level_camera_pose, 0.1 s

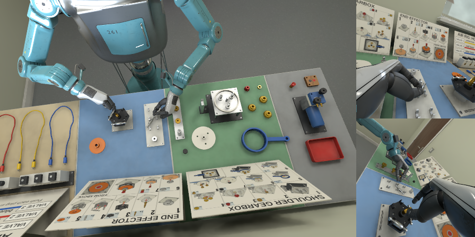R -336 776 332, 17 98 -12, 88 -21 -43, 9, tips 15 30 124, 16 64 125, 7 44 70. L -149 860 327, -79 58 -20, -24 0 97, 0, tips 15 -37 124, 18 -49 125, 6 -44 68. Base. Camera 1734, -5 94 33, 100 5 0
R416694333517598488588479457009t500500500i500500500m500500500 L463715332421558480476500597000t500500500i500500500m500500500 B500500500

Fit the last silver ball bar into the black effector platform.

R427690330512599491587485453010m499500503 Lt500497499i500498500m500500501
